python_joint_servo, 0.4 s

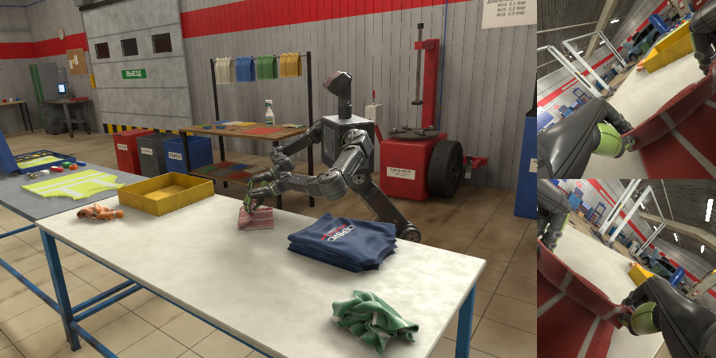R joints 56 31 -85 123 -4 -96 87, 475 -68 90, 43 -3 -90, 90 -6 43, 0, tips 16 40 124, 22 55 127, 2 53 127, -13 47 122, -28 49 110. L joints 66 51 -90 121 6 -56 80, 513 123 89, 40 -11 -91, -88 24 -41, 1, tips 14 -37 124, 21 -53 126, 4 -52 126, -12 -47 122, -28 -49 109. Torso joints 404. Base. Camera 682 1775 729, -15 -95 -29, -98 17 -6
right.servo_j([0.983, 0.533, -1.479, 2.148, -0.063, -1.669, 1.513])
right.gripper.move(0.000)
right.move_thumb(0.016, 0.040, 0.124)
right.move_index(0.022, 0.055, 0.127)
right.move_middle(0.002, 0.053, 0.127)
right.move_ring(-0.013, 0.047, 0.122)
right.move_little(-0.028, 0.049, 0.110)
left.servo_j([1.147, 0.887, -1.569, 2.106, 0.106, -0.981, 1.401])
left.gripper.move(0.001)
left.move_thumb(0.014, -0.037, 0.124)
left.move_index(0.021, -0.053, 0.126)
left.move_middle(0.004, -0.052, 0.126)
left.move_ring(-0.012, -0.047, 0.122)
left.move_little(-0.028, -0.049, 0.109)
torso.move(0.404)
base.move(0.000, 0.000, 0.000)

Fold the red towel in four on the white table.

right.servo_j([0.910, 0.512, -1.609, 2.188, -0.294, -1.741, 1.588])
right.move_thumb(0.020, 0.075, 0.105)
right.move_index(0.019, 0.031, 0.116)
right.move_middle(0.005, 0.040, 0.120)
right.move_ring(-0.013, 0.046, 0.122)
right.move_little(-0.027, 0.049, 0.110)
left.servo_j([1.003, 0.945, -1.592, 2.190, -0.199, -0.997, 1.548])
left.gripper.move(0.000)
left.move_thumb(0.020, -0.075, 0.104)
left.move_index(0.019, -0.028, 0.115)
left.move_middle(0.005, -0.041, 0.119)
left.move_ring(-0.012, -0.047, 0.121)
torso.move(0.405)
